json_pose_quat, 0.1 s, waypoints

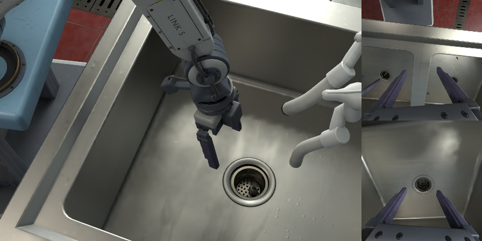R 692 -187 685, 16 -7 -98, 36 93 0, 80. L 597 119 847, 0 0 -100, 0 100 0, 80. Camera 723 -608 1531, -13 47 -87, 98 17 -5
{"right": {"position": [0.692, -0.187, 0.685], "rotation": [0.086, 0.180, 0.980, -0.017], "gripper": 0.080}, "left": {"position": [0.597, 0.119, 0.847], "rotation": [0.000, 0.000, 1.000, -0.001], "gripper": 0.080}}

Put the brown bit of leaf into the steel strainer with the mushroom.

{"done": true}
